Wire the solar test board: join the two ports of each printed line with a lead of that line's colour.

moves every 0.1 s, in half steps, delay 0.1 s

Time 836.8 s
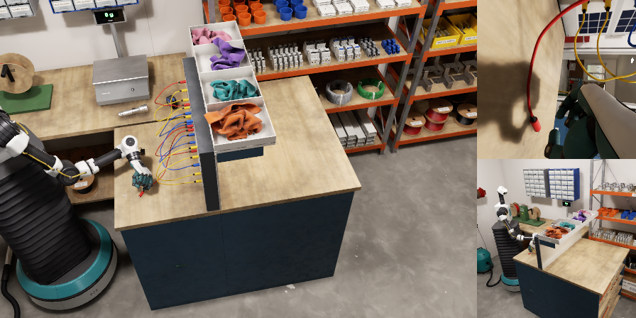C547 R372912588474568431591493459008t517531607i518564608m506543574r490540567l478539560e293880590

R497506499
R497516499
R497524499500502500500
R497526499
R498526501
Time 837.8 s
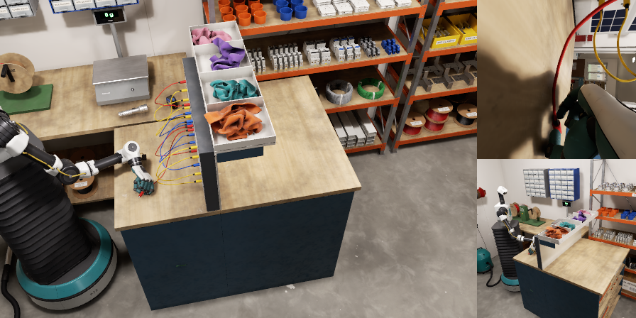C547 R372922587473568431591493459007t516531606i518564608m506543574r490540567l478539560e293880591

Rt502499501
hold
Rt502504501i500495500
hold
hold
Ri501495500
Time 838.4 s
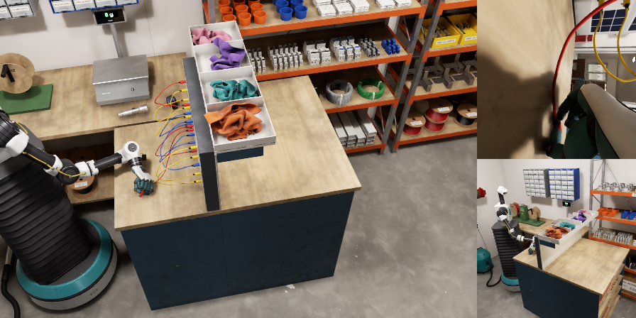C547 R372922587474568431591493459004t516533606i518561608m506543574r490540567l478539560e293880591

Rt502497500i501495500
Rt502502498i501496497r500500499l500500499
Rt503513493i503487492m500500497r500500497l501501498
Rt504523486i505481485l501500497
R497502503t504524485i503479485m500500497r500500497l501501497
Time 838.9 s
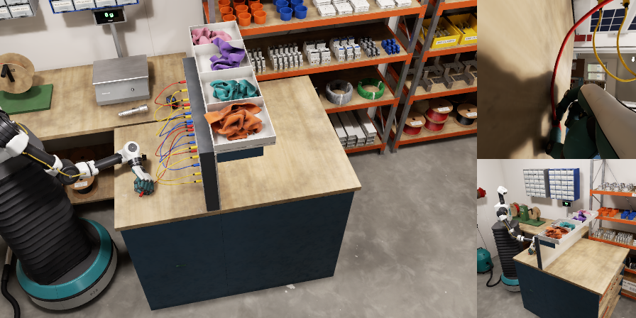C547 R372921587474568431591492458001t518534605i523557607m506543573r490540565l479539559e293880591

R495496504t504525484i500478485m500500497r500500497
R498470501498498501500i504477484m500500497r500500497l501500498
R499430498498490501500t504524483i505478484m500500497r500500497l500500498
R501392497497480503500t504520486i504482487m500500497r500500497l500500498
R508372499496466506500t503516489i503485490m500500497l500500498
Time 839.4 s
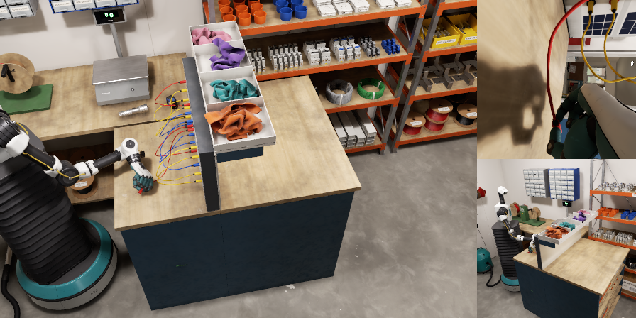C547 R372913587477567430593494463001t517535607i519558608m506543568r490540560l479540555e292881589

R517370500495452508500t503515490i503486491m500500497r500501497l500501498
R530372502495444508500t501514491i503487492m500500497l500501498
R539378503493440509500i503486491m500500497l500501498
R548386504493438509500t501517489i503484489m500501498r499501498
R555394504493438511500t502520487i504482487l500501499
